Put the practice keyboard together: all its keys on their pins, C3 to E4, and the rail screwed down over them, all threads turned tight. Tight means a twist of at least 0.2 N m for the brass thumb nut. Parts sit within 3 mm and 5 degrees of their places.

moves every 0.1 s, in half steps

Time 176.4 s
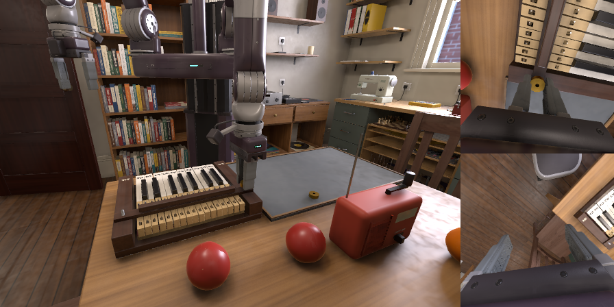C521 R390515415500600500596500473094e401397445 L511568368500600500466500594024e510444387

L501498502500606500500
L501498502500604500500
L501498502500604500500
L501498502500606500500
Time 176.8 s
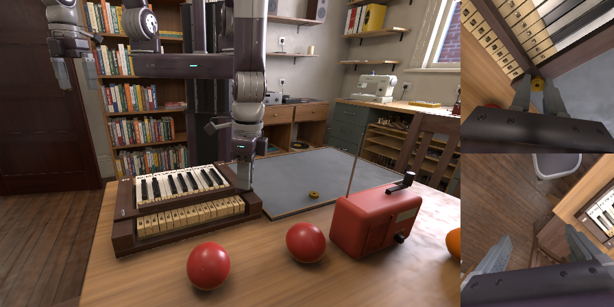C521 R390515415500600500596500473094e401397445 L511568368500600500542500591024e510444386

L501498502502606499500
L501498502502606499500
L501496502500606500500
L501496502500606500500
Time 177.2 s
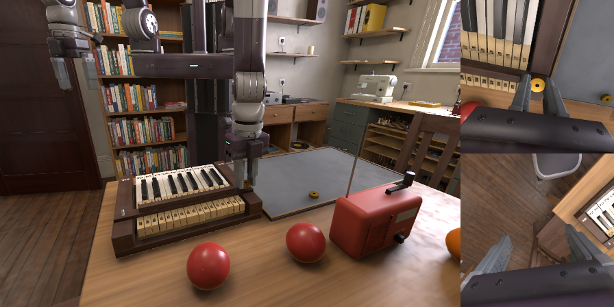C521 R390515415500600500596500473094e401397445 L511568368500600499594500534024e510444386

L501496502502604499500
L501496502502604499500
L501496502502606499500
L501496502500606500500
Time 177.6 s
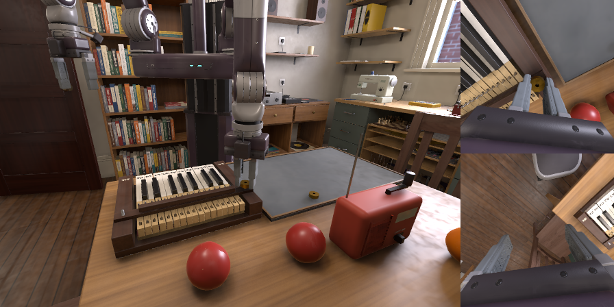C521 R390515415500600500596500473094e401397446 L511568368500600500591500458024e510444385

L501496502500606500500
L501496502500606500500
L501496502500604500500
L501496502502604499500
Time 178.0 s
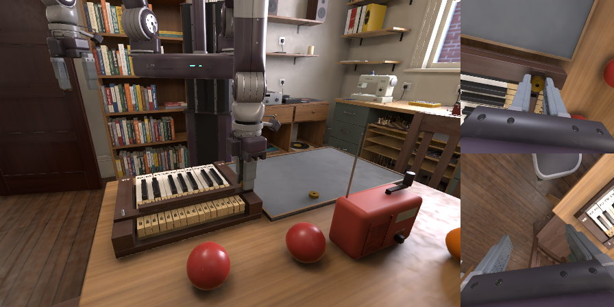C521 R390515415500600500596500473094e401397446 L511568368500600499543499410024e510444385

L501496502502598499500
L501496502500562500500
L501496502500524500500
hold
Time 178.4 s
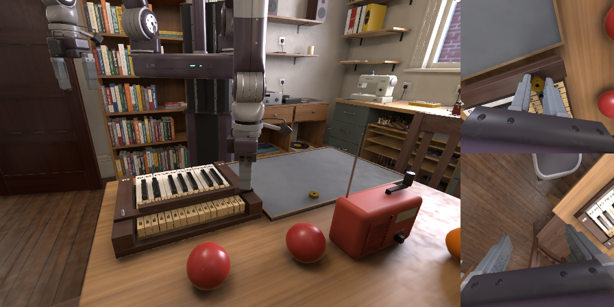C521 R390515415500600500596500473094e401397446 L511568368500600500488500401024e510444384

hold
L501496502500498500510
L501496502500498500508
hold
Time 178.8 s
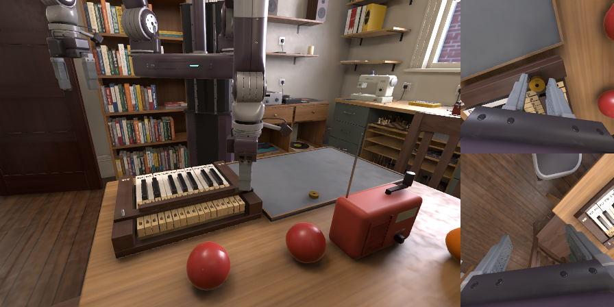C521 R390515415500600500596500473094e401397446 L511568367500600500488500401032e510443384

hold
L501498502500492500500
L501492502500452500500
L499484503500408500500
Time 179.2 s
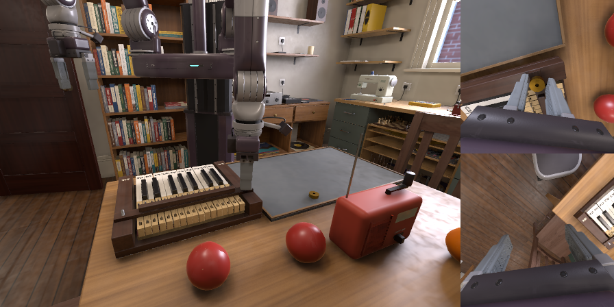C521 R390515415500600500596500473094e401397445 L511568367500600500503500400032e511443384

L499488503500388500500
L499494503500384500500
L498498501500382500500
L500498500500382500500
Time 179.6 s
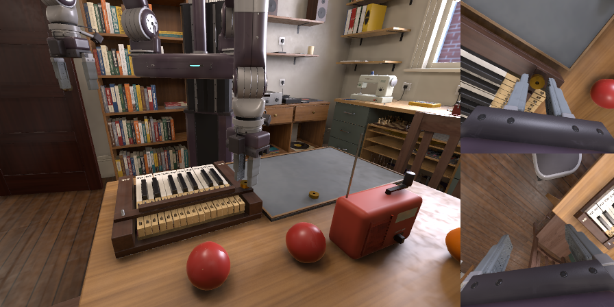C521 R390515415500600500596500473094e401397445 L511566368500600500577500436032e510442385

L501498502500382500500
L499498503500382500500
L499498503499384498500
L499498503499384498500
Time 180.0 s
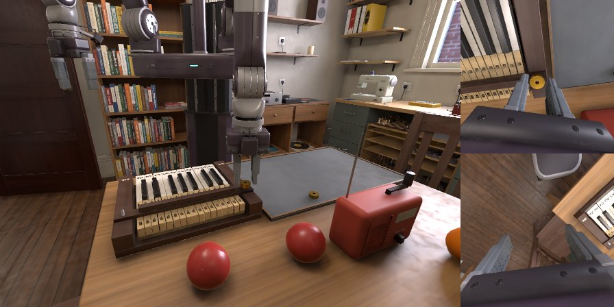C521 R390515415500600500596500473094e401397445 L511566368500600500598500518032e510442385

L499498503500382500500
L501498502498382501500
L500498500497382499500
L498498501500384500500
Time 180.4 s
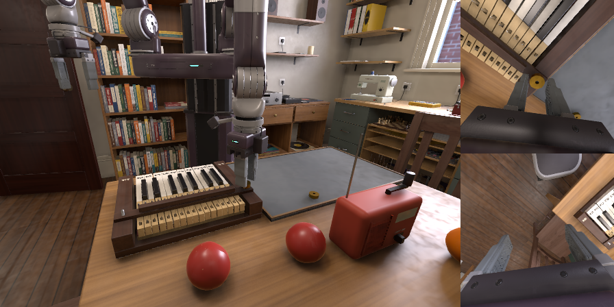C521 R390515415500600500596500473094e401397445 L511566367500600500549500587032e510442386

L499498503500384500500
L501500502500382500500
L499506503499382498500
L499512503499392498500
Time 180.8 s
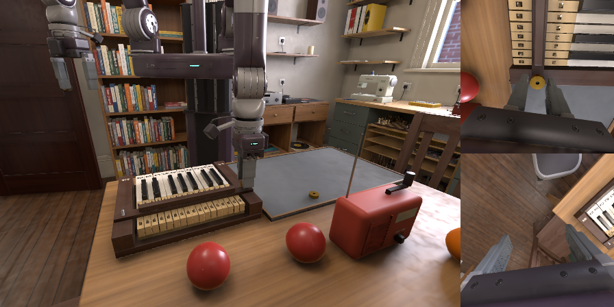C521 R390515415500600500596500473094e401397445 L511567368500600501465500594032e510443386

L500508500498432501500
L501502502498474501500
hold
L499498503
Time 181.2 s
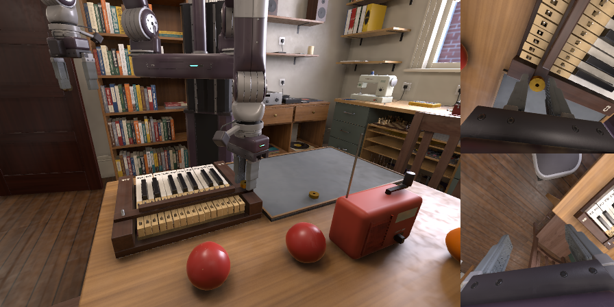C521 R390515415500600500596500473094e401397445 L511568368500600500438500578032e510444386

L498498501500502500495
hold
L501498502500500500495
hold
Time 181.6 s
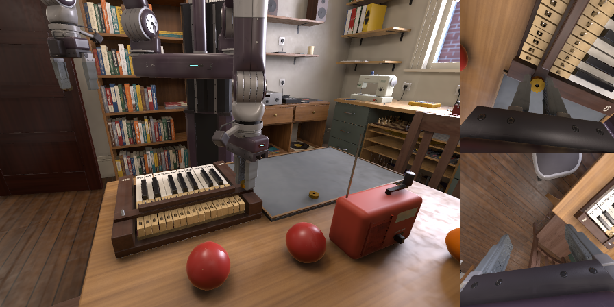C521 R390515415500600500596500473094e401397445 L511568367500600500439500579024e510444386

L501498502500500500495
hold
L501498502500508500500
L501498502500544500500
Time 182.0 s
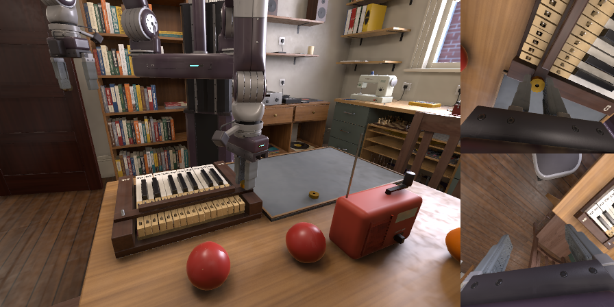C521 R390515415500600500596500473094e401397446 L511568367500600500440500580024e510444386

L501498502500582500500
L501498502500602500500
L501498502500606500500
L501498502500606500500
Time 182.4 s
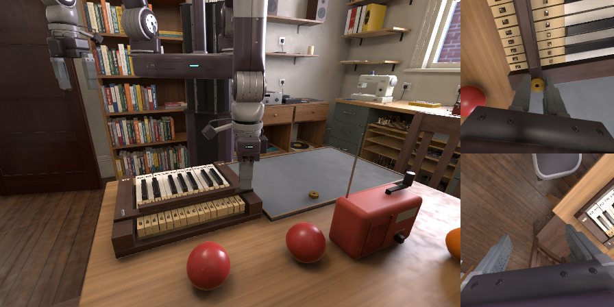C521 R390515415500600500596500473094e401397445 L510568368500600500495500600024e510444386

L501498502500604500500
L501498502500604500500
L501498502500606500500
L501498502500606500500
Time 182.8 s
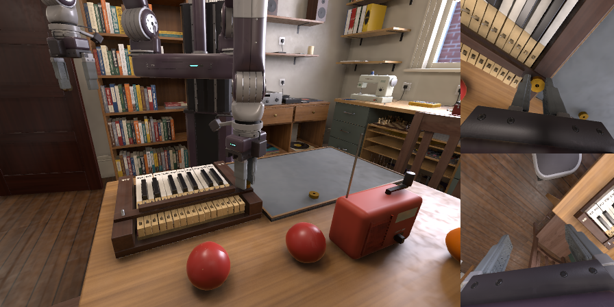C521 R390515415500600500596500473094e401397445 L511568368500600500574500568024e510444385

L500498500500606500500
L500498500502606499500
L500498500502606499500
L500498500501606502500
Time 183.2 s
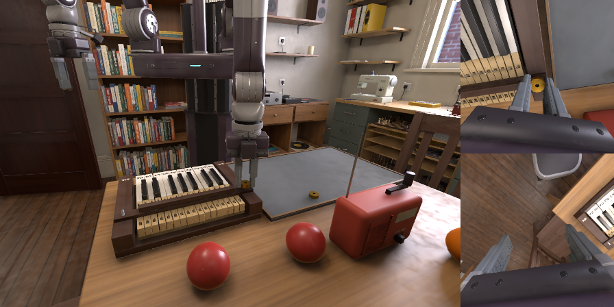C521 R390515415500600500596500473094e401397445 L511568368501600500600499495024e510444385

L500498500501606502500
L500498500500606500500
L498498501500606500500
Re499500498 L498498501500606500500e498502505
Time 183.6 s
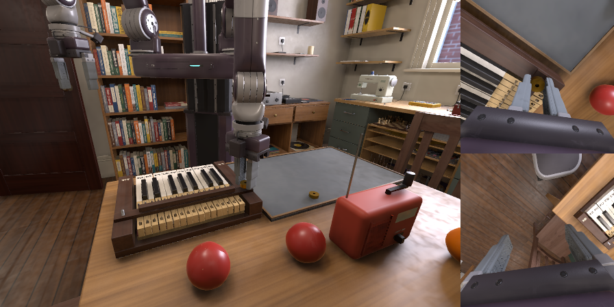C521 R390515415500600500596500473094e401397445 L511568368500600500567500426024e510444384

L498498501500606500500
L498498501500606500500
L498496501500598500500
L498496501500562500500
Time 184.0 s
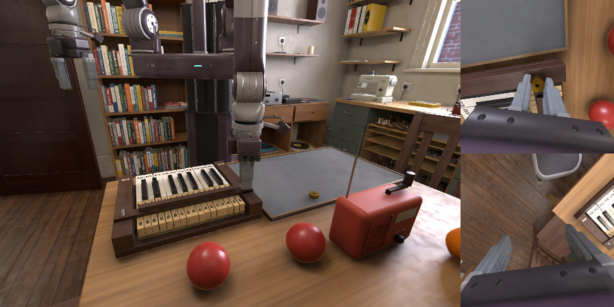C521 R390515415500600500596500473094e401397445 L511568368501600500497500400024e510444384

hold
hold
L496496502500500500500
L496496502500500500510
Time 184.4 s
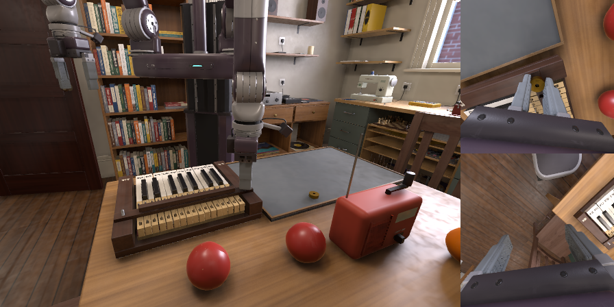C521 R390515415500600500596500473094e401397445 L511568368501600500487500401024e510444384

L496496502500500500508
hold
hold
L502498504501490502500
